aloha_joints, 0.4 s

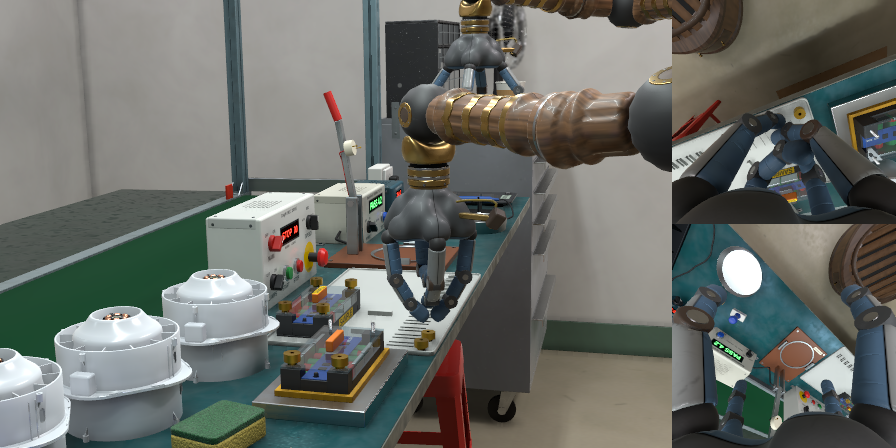R joints 64 89 -84 112 91 -96 -42, 621 -348 275, 0 0 -100, 0 100 0, 195, tips 0 -110 179, 109 0 179, 0 109 179, -109 0 179. L joints 74 69 -100 116 66 -91 -22, 559 372 56, 0 0 -100, -41 91 0, 0, tips 0 -12 161, 10 0 179, 0 23 113, -10 0 179. Torso joints 291. Base. Camera 272 1627 426, 32 -93 -18, -95 -32 -3
[1.298, 1.200, -1.745, 2.032, 1.159, -1.589, -0.389, 0.00, 0.000, -0.012, 0.161, 0.010, 0.000, 0.179, 0.000, 0.023, 0.113, -0.010, 0.000, 0.179, 1.121, 1.549, -1.460, 1.960, 1.590, -1.679, -0.732, 1.00, 0.000, -0.110, 0.179, 0.109, 0.000, 0.179, 0.000, 0.109, 0.179, -0.109, 0.000, 0.179, 0.291, 0.000, 0.000, 0.000]

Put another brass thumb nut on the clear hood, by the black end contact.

[1.298, 1.180, -1.770, 2.011, 1.130, -1.570, -0.400, 0.00, 0.000, -0.017, 0.155, 0.010, 0.000, 0.179, 0.000, 0.026, 0.114, -0.010, 0.000, 0.179, 1.121, 1.549, -1.460, 1.960, 1.590, -1.679, -0.732, 1.00, 0.000, -0.110, 0.179, 0.109, 0.000, 0.179, 0.000, 0.109, 0.179, -0.109, 0.000, 0.179, 0.291, 0.000, 0.000, 0.000]
